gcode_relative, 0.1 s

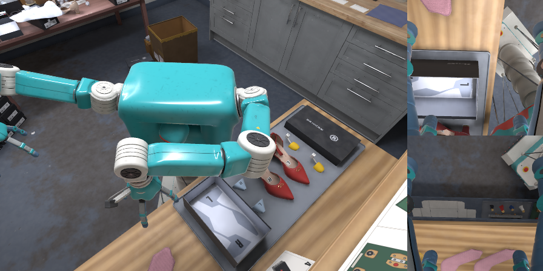R 326 -460 336, 0 0 -100, 0 100 0, 126, tips 0 -73 123, 72 0 123, 0 72 123, -72 0 123. L 417 -38 282, 0 0 -100, 0 -100 0, 126, tips 0 73 123, 73 0 123, 0 -73 123, -73 0 123. Base. Camera 668 127 925, -60 -3 -80, -6 100 0

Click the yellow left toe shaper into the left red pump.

M100 (base) -1.6 -1.7 2.4
